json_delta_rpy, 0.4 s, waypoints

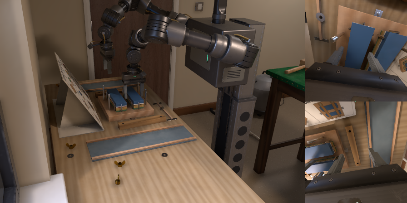R 560 -262 150, 0 0 -100, 8 -100 0, 74. L 468 -43 76, 0 0 -100, 100 6 0, 74. Base. Camera 817 1257 661, -30 -86 -42, -95 32 2

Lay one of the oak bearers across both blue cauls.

{"right": {"position": {"x": -0.4, "y": 0.0, "z": -0.6}, "grip": 0.56}, "left": {"position": {"x": 1.6, "y": 4.7, "z": 25.0}, "rotation": {"roll": -0.3, "pitch": 0.0, "yaw": 0.1}}, "base": {"forward": -0.3, "left": 0.0, "turn_left": 0.0}}
